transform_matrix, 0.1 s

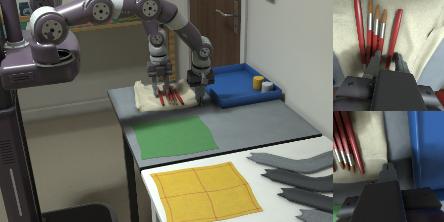R 581 -71 20, 0 21 -98, 100 0 0, 2. L 456 39 24, 1 -2 -100, -99 12 -1, 38. Base. Camera 70 -1647 766, 21 88 -43, 97 -25 -5
right matrix: -0.003 1.000 -0.002 0.581 0.977 0.004 0.211 -0.071 0.211 -0.001 -0.977 0.020; gripper: 0.002
left matrix: -0.123 -0.992 0.005 0.456 -0.992 0.123 -0.021 0.039 0.020 -0.008 -1.000 0.024; gripper: 0.038
base: 0.000 0.000 0.000

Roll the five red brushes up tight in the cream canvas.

right matrix: -0.003 1.000 -0.002 0.582 0.977 0.004 0.211 -0.071 0.211 -0.001 -0.977 0.020; gripper: 0.001
left matrix: -0.122 -0.993 0.005 0.456 -0.992 0.122 -0.021 0.039 0.020 -0.008 -1.000 0.024
